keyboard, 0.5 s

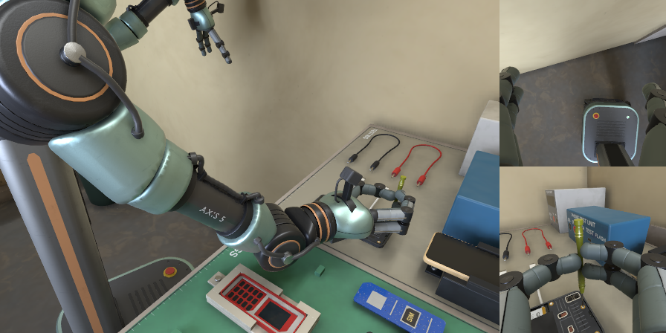R 245 319 439, 91 2 42, 42 -2 -91, 0, tips 0 -10 130, 12 6 131, -12 6 131. L -106 238 1104, 31 93 21, 55 0 -84, 126, tips 0 75 145, 12 -74 147, -12 -74 147. Base. Camera 398, 0 51 86, 100 0 0

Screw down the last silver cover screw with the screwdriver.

R> s2 e23
